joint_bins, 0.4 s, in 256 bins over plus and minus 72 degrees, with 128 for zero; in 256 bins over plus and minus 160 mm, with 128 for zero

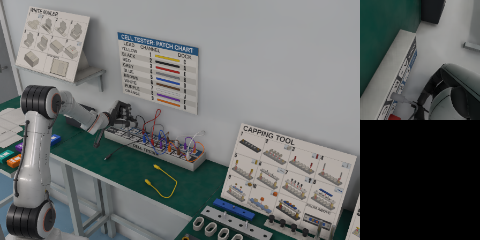R joints -6 24 110 -155 34 71, 812 -32 101, 60 -70 -39, 76 65 1, 0, tips 24 52 155, 26 79 157, 9 64 89, -14 61 79, -31 59 72. Torso joints 380. Base. Camera -620 -691 983, 83 26 -49, 29 -96 -1

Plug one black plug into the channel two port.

127 132 127 125 132 130 0 128 128 128 128 128 128 128 128 128 128 128 128 128 128 128 128 128 128 128
